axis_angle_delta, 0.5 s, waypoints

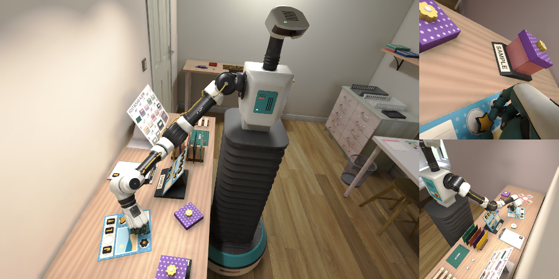R 452 -484 17, 7 -7 -99, 61 79 -1, 7, tips 17 31 106, 18 62 108, 7 45 63, -10 43 56, -22 42 51. Base. Camera 948 -231 888, -81 0 -59, -6 99 9

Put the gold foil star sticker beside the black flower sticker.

position: 0.2 0.8 -0.5; rotation: 0.16 -0.09 0.98 4.7; gripper: 0.0; thumb: 0.0 0.2 -0.2; index: 0.1 -0.5 -0.3; middle: 0.0 0.0 0.0; ring: 0.0 0.0 0.0; little: 0.0 0.0 0.0
base: 0.0 0.0 0.0
